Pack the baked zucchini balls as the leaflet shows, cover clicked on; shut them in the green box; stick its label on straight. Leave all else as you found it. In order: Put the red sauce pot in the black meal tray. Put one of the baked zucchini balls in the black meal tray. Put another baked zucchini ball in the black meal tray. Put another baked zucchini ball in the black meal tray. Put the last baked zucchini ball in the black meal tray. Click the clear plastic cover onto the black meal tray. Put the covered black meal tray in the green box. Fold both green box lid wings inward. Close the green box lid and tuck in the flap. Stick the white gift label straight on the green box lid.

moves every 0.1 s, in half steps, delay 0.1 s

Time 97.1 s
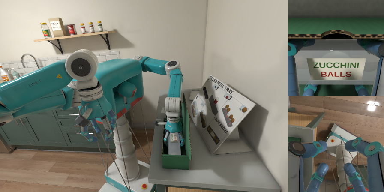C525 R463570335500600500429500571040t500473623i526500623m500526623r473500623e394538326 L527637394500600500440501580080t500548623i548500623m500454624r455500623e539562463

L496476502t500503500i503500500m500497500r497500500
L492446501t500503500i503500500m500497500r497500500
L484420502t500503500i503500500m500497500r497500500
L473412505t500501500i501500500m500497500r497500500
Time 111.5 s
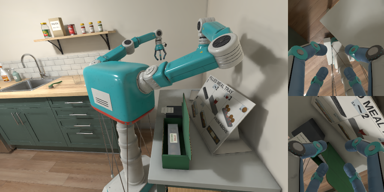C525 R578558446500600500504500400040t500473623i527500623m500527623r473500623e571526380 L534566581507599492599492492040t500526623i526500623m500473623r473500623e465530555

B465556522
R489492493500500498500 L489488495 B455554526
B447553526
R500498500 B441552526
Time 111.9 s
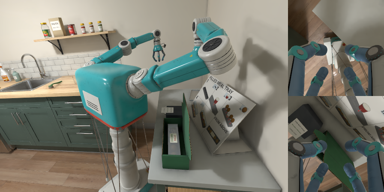C525 R566558431500600500501500400040t500473623i527500623m500527623r473500623e558526365 L525566567507599491599492489040t500526623i526500623m500473623r473500623e460530544

B438550525
B438549525
L498498500 B441548525
B447547525
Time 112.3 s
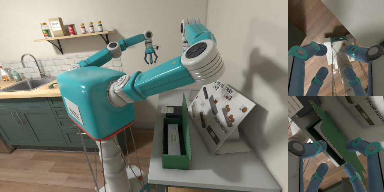C525 R548557412500600500501500400040t500473623i527500623m500527623r473500623e540526347 L507565548507599492599492489040t500526623i526500623m500473623r473500623e442530526

B456547525
B468546525
B480546525
B491546522
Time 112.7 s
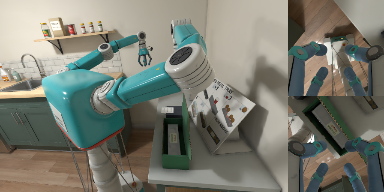C525 R537557401500600500501500400040t500473623i527500623m500527623r473500623e528526334 L496565537507599492599492489040t500526623i526500623m500473623r473500623e429530514

B496546515
B498546490
R499498494 L501498492 B498547470
R498496486 B498546459
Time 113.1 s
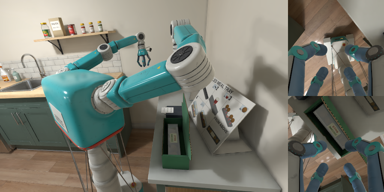C525 R537558402500600499501499400040t500473623i527500623m500527623r473500623e528526335 L496566538507599491599492489040t500526623i526500623m500473623r473500623e427530513

L499494492 B497543459
B497542452
B498541442
R499498494 L501496494 B498538440
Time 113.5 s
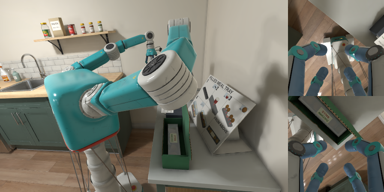C525 R530558379500600500483500401040t500473623i527500623m500527623r473500623e511526317 L514566520505599490596492472040t500526623i526500623m500473623r473500623e440530509

R498498498 B497535438
B498533431
B499530432
R500498500 B500528430
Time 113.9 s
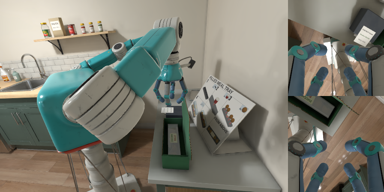C525 R517558354500600500463500407040t500473623i527500623m500527623r473500623e484527298 L531566495503599490588492452040t500526623i526500623m500473623r473500623e457531499

L500498498 B500526429
B501523429
B501521436
L500498504500500500500 B501518440
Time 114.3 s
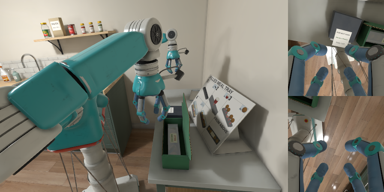C525 R499558334500600500444500417040t500473623i527500623m500527623r473500623e455527285 L542566468501599489576492435040t500526623i526500623m500473623r473500623e472531487

B502517446
B503515455
B504513463
B504512471
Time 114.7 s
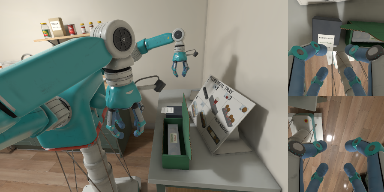C525 R485558322500600500433500426040t500473623i527500623m500527623r473500623e433527280 L547566449499599489565493425040t500526623i526500623m500473623r473500623e480531477

R502498500 B504511480
L498496502
hold
R498496502
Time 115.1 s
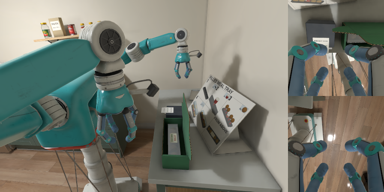C525 R482558319500600500430500429040t500473623i527500623m500527623r473500623e426526279 L549566444499599489562493422040t500526623i526500623m500473623r473500623e484531474

hold
hold
hold
hold
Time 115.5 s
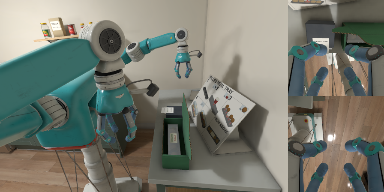C525 R482558319500600500430500429040t500473623i527500623m500527623r473500623e426526279 L549566443499599489562492422040t500526623i526500623m500473623r473500623e484531474

hold
R523514515502502500500 L495528493 B500500500
R553534530 L492562485500502500500
R574546540502504500500 L490584483
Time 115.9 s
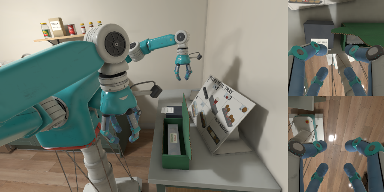C525 R485560321500600501429501430040t500473623i527500623m500527623r473500623e427526279 L548571442499599490562493422040t500526623i526500623m500473623r473500623e485531476

R587554546504506498500 L490592479500502500500
R593558549506508499500 L490588481
R595558551506508499500e586498544 L491572487
R595560553506506497500 L494546495
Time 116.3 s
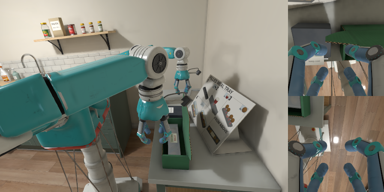C525 R505573331500600504425502433040t500473623i527500623m500527623r473500623e444524286 L547590438498599490561493421040t500526623i526500623m500473623r473500623e487536483

R593560553504506496500 L496526498
R585560546504508498500 L496510500500502500500
R576556541506508499500
R561550533506506499500
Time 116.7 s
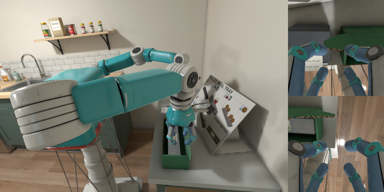C525 R525586342500600507422505438040t500473623i527500623m500527623r473500623e463527297 L547596437498599490560493420040t500526623i526500623m500473623r473500623e488539485

R543544525504504498500
R523530515
R508514505500502498500 L498496500
R502502500
